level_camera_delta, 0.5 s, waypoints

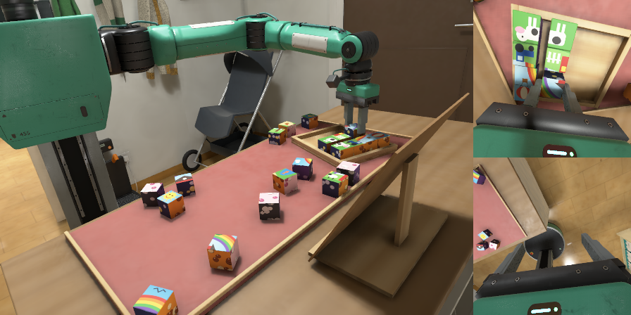R -500 55 373, 0 100 0, -89 0 -46, 110. L 292 315 835, 0 100 2, -38 -2 92, 39. Base. Camera 385, -4 41 91, 99 11 0

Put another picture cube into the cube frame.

R500500500500500500500 L494520496499500500515 B500500500
